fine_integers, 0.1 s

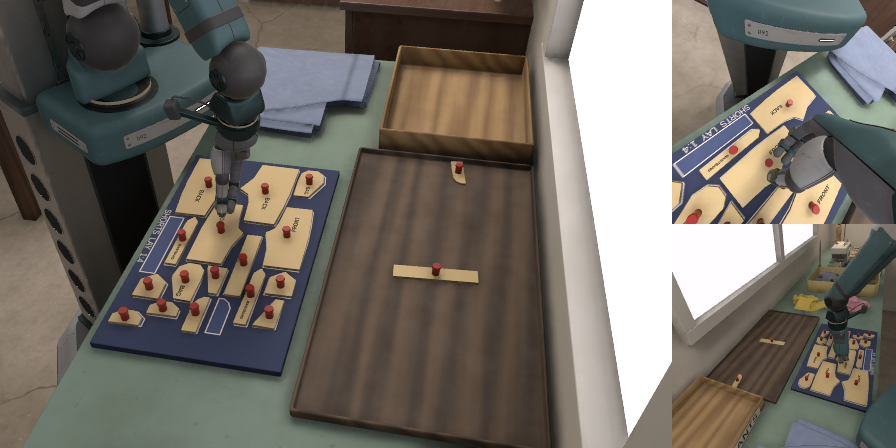R 367 -32 65, 25 -46 -85, -60 61 -51, 17, tips 15 31 125, 24 63 125, 6 63 125. Base. Camera 1023 -493 738, -50 55 -67, 74 67 0
36731,-3181,6538,-10597,27592,-8372,1729,1528,3101,12483,2390,6333,12532,619,6329,12546,0,0,0

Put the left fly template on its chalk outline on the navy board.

38583,660,6516,-12841,26290,-7907,1607,1515,3130,12481,2396,6295,12572,621,6215,12545,16,-1,1
